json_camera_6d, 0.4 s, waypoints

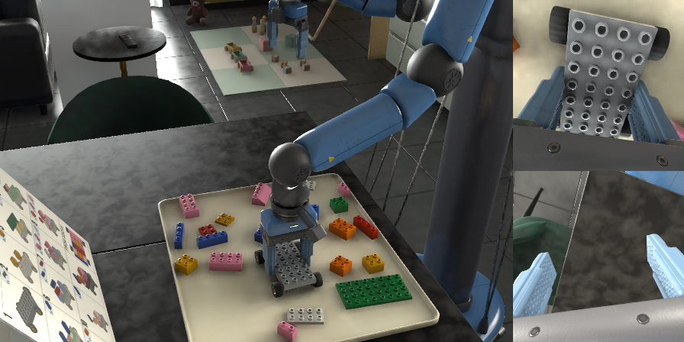R 81 -333 1599, 0 84 54, 70 38 -60, 94. L 60 177 1143, 1 84 54, -95 18 -27, 62. Base. Camera 1542, -1 -85 -53
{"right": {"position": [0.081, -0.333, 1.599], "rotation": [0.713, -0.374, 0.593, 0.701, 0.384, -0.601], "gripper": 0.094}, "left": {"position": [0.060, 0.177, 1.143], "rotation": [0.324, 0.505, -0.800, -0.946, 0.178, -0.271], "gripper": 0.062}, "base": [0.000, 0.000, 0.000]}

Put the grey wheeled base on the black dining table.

{"right": {"position": [0.081, -0.333, 1.598], "rotation": [0.721, -0.371, 0.584, 0.692, 0.388, -0.609], "gripper": 0.094}, "left": {"position": [0.060, 0.126, 1.111], "rotation": [0.327, 0.503, -0.800, -0.945, 0.180, -0.274], "gripper": 0.053}, "base": [0.000, 0.000, 0.000]}
